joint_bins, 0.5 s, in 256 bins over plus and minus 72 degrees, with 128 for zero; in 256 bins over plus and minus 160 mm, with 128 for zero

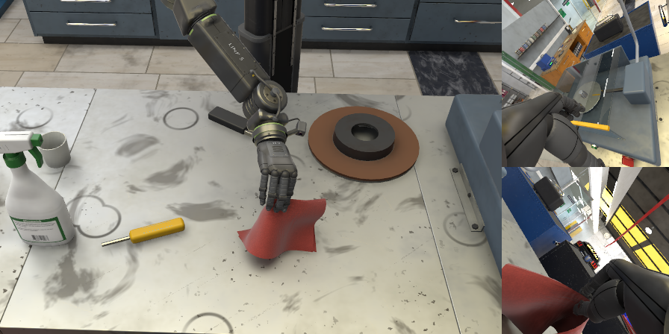R joints 36 78 -67 82 -13 -36 101, 528 -616 121, 35 -41 -84, 79 -35 50, 0, tips 12 29 105, 18 40 105, 3 41 105, -11 38 102, -23 40 92. L joints 123 11 -110 87 87 -69 77, 568 -30 399, 0 0 -100, -100 0 0, 81, tips 13 10 103, 18 -89 104, 3 -90 105, -11 -90 102, -24 -88 86. Torso joints 867. Camera 939 -1079 827, -52 49 -70, 68 73 0

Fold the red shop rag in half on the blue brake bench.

127 124 125 136 119 119 110 0 128 128 128 128 128 128 128 128 128 128 128 128 128 128 128 128 128 128 128 128 128 128 255 128 128 128 128 128 128 128 128 128 128 128 128 128 128 128 128
